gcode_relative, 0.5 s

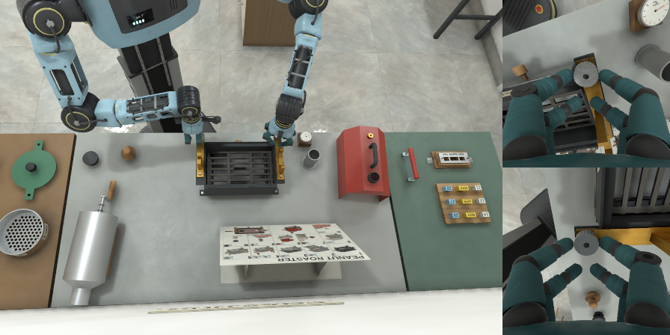R 310 -23 959, 0 0 -100, 84 -54 0, 29, tips 18 -22 131, 19 23 131, -19 12 127, -19 -13 127. L 476 215 959, 0 0 -100, 74 68 0, 29, tips 18 22 131, 19 -23 131, -19 -13 127, -19 13 126. Base. Camera 802 -208 2026, -25 25 -93, 55 83 8

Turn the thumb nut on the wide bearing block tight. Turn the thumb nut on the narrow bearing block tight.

T1 G91 G1 X7.2 Y-2.0 Z0.8 A0.0 B-0.2 C23.6 S32.8
T1 M100 (thumb) 1.1 0.6 0.0
T1 M100 (index) 0.0 -0.9 -0.1
T1 M100 (middle) 0.0 3.9 0.9
T1 M100 (ring) 0.0 -3.8 0.9
T2 G91 G1 X4.1 Y6.8 Z-1.4 A0.1 B-0.1 C23.5 S32.0
T2 M100 (thumb) 0.0 -0.6 0.0
T2 M100 (index) 0.0 1.7 0.0
T2 M100 (middle) 0.0 -5.1 2.3
T2 M100 (ring) 0.0 5.0 2.3
